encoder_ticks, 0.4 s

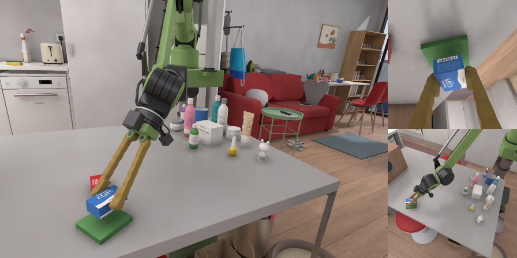R joints -63 77 129 -25 56 39, 620 923 61, 56 34 -76, -52 85 0, 39. Torso joints 330. Camera 646 1315 328, -44 -84 -32, -89 45 5
1335,2919,3519,1764,2684,2490,39,330

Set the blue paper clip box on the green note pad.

1339,2940,3515,1766,2684,2486,34,330
